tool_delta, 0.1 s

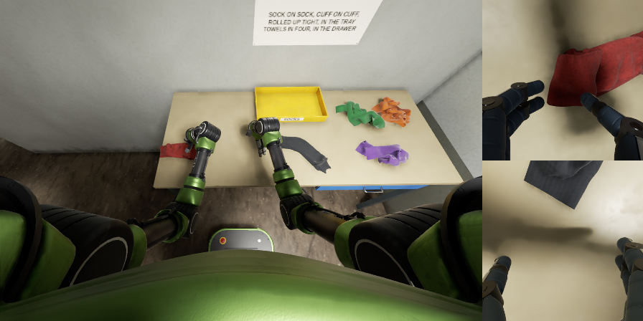R 73 796 507, 0 100 0, 51 0 -86, 126, tips 0 -75 145, 12 74 147, -12 74 147. L -234 788 472, -19 98 9, -88 -21 43, 45, tips 0 31 146, 12 -31 146, -12 -30 147. Base. Head 0 63. Camera 1674, 0 89 45, 100 0 0

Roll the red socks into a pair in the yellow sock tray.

R500500500t500500500i500500500m500500500 L500500502500500500499t500499500i500500500m500501500 B500500500 E500500
